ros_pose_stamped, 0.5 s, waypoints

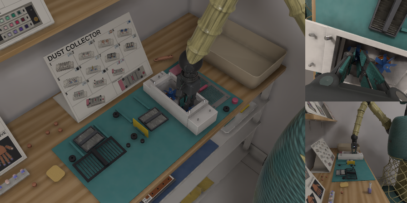R 611 -148 58, 0 0 -100, 100 -9 0, 15. Base. Camera 82 604 1124, 45 -47 -76, -73 -69 0
pose: {position: {x: 0.6111, y: -0.1477, z: 0.0578}, orientation: {x: -0.739, y: -0.674, z: 0.000, w: 0.001}}
gripper: {position: 0.0148}
base: {forward: 0.0000, left: 0.0000, turn_left: 0.000}

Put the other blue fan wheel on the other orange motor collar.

pose: {position: {x: 0.6111, y: -0.1476, z: 0.0575}, orientation: {x: -0.739, y: -0.673, z: -0.001, w: -0.001}}
gripper: {position: 0.0289}
